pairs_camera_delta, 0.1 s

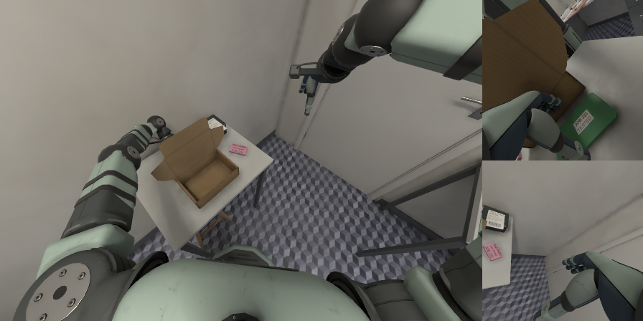R 179 -169 450, 0 56 83, 10 -83 56, 81, tips 13 -10 103, 18 89 104, 3 90 105, -11 90 102. L -281 16 755, 4 60 80, -71 -55 44, 81, tips 12 8 104, 18 -86 105, 3 -86 105, -11 -87 102. Base. Head 6 56. Camera 685, 0 -56 -83

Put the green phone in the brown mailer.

R: position x=+0 y=+0 z=+0 | L: position x=+1 y=+3 z=+3 rotation rx=-0.6 ry=+0.5 rz=-0.3 thumb thumb_x=+0 thumb_y=+1 thumb_z=+0 index index_x=+0 index_y=-2 index_z=-1 middle middle_x=+0 middle_y=-1 middle_z=+0 ring ring_x=+0 ring_y=-1 ring_z=+0 | base forward=+0 left=+0 turn_left=+0.0
